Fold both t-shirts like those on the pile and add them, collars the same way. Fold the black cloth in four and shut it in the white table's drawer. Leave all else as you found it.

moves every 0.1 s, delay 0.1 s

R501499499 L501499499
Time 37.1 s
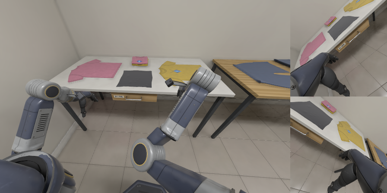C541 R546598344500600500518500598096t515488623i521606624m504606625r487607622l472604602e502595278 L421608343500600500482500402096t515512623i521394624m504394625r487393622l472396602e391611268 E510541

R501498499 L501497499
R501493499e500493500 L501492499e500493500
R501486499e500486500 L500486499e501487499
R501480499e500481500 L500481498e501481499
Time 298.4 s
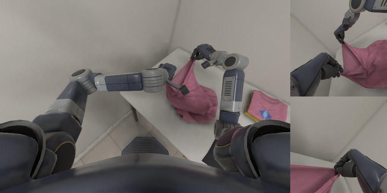C560 R570608378484587546472451583000t513543625i521549625m506552627r488547622l472549609e590619270 L527608334515596525453529417000t514439619i523450626m505459622r488453622l472451609e431588311 E500560

R481516516497499498500m499487493 L481516516499496500500
R481516516498499498500 L481517516499496500500e483506492
R482517516498498499500 L482517517499496501500
R483516516497498499500 L482517516499495501500
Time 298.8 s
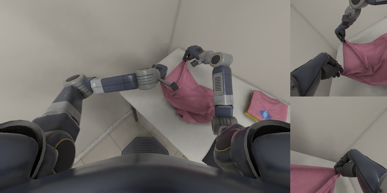C560 R563615384485590542469455584000t513543625i521549625m504552626r488547622l472549609e589618274 L521615340513596524457527414000t514439619i523450626m505459622r488453622l472451609e426591308 E500560

R484516514497499498500 L484517514498495501500
R486517513497499498500 L487517512497496501500
R487517511496498498500 L487518511497496501500
R487517511496498498500 L488517510497497501500e493504495
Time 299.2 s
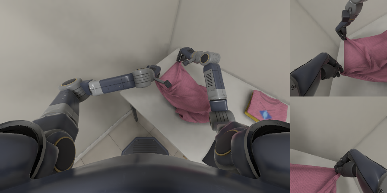C560 R557623391486592537466460585000t513543625i521549625m504552626r488547622l472549609e587616280 L514623347509597522463524410000t514439619i523450626m505459622r488453622l472451609e422594305 E500560

R487517511496499498500 L487517511497496501500e494502496
R487517511496499498500 L487518511497496501500e495503496
R487516512496499498500 L488518511497496501500
R487517512496498498500 L488517511498496501500
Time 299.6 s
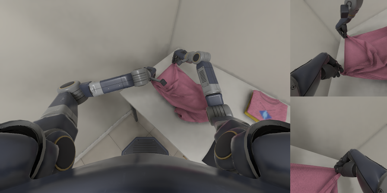C560 R550632397488595529463468587000t513544625i521549625m504552626r488547622l472549609e583612288 L508632353506598517469518407000t514439619i523450626m505459622r488453622l472451609e419597303 E500560

R488517511496498498500 L487517511498496501500
R488517511496499498500 L487518511497496501500
R487517511496499498500 L488517511497496501500
R487517511496498498500 L488517511497496501500
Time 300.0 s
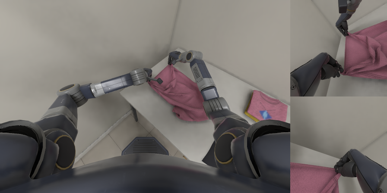C560 R546639401490597523460475588000t513544625i521549625m504553627r488547622l472549609e580610293 L503639357504599514473514405000t514439619i523450626m505459622r488453622l472451609e418599301 E500560

R488516511496498498500 L488518511497496501500e499501499
R488516510496499498500 L488516511497497501500
R492509506 L492509507
L497503501500499500500
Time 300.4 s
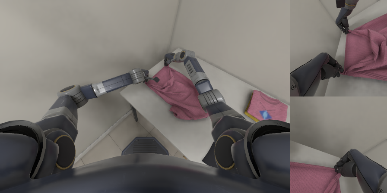C560 R540647406492598516457482588000t513544625i521549625m504553627r488547622l472549609e574605300 L498647362502600509478509403000t514439619i523450625m505459622r488453622l472451609e418600300 E500560

R500499498500500500500
hold
R500499499
hold
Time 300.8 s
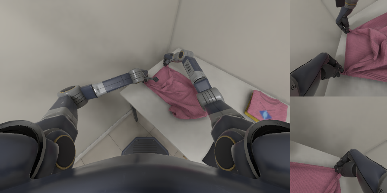C560 R540648407492598516457482589000t513544625i521549625m504553627r488547622l472549609e573604301 L497648363502600509479509403000t514439619i523450625m505459622r488453622l472451609e418600300 E500560

hold
Rt507535482i498482491 Lt505481488i496519491
Rt505523489i499492497m500495496r499506501l499505501 Lt503494496i497511495m500495501r499494501l499494501
Rt503498498i500509501m500510499r499515501l499514501 Lt501519504i499494499m499483504r499485501l498485501
